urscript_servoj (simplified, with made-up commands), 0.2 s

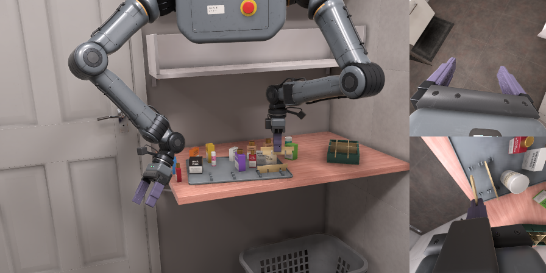R joints -35 24 -30 124 -6 -83 -50, 158 -146 118, 0 0 -100, 100 6 0, 3. L joints -55 32 -37 102 4 -83 -4, -204 271 53, -59 33 -74, 70 67 -26, 94. Torso joints 734. Base. Camera -1236 -111 536, 95 17 -25, 16 -99 -4
right: servoj([-0.6032, 0.4237, -0.5276, 2.1715, -0.0970, -1.4484, -0.8664])
right: rq_move(248)
left: servoj([-0.9590, 0.5518, -0.6475, 1.7888, 0.0632, -1.4552, -0.0752])
left: rq_move(0)
set_torso([0.734])
set_base([0.000, 0.000, 0.0000])

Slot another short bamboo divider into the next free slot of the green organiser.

right: servoj([-0.6263, 0.3954, -0.4771, 2.2047, -0.0429, -1.4787, -0.8083])
right: rq_move(255)
left: servoj([-0.9576, 0.5518, -0.6489, 1.7889, 0.0636, -1.4555, -0.0747])
